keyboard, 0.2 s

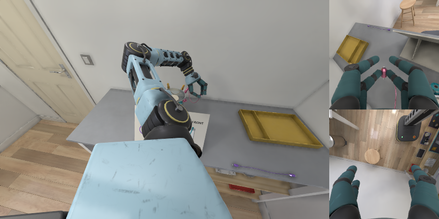R 311 157 -546, 0 100 0, -7 0 100, 112, tips 19 -66 131, 19 66 131, -19 66 131, -19 -66 131. L 210 403 510, 52 70 -49, -86 40 -32, 19, tips 19 18 131, 19 -18 131, -19 -12 133, -19 12 133. Base. Head 86 46. Camera 671, 0 72 69, 100 0 0

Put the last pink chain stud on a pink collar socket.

L> a13 f1 s2 k10 q8 j3
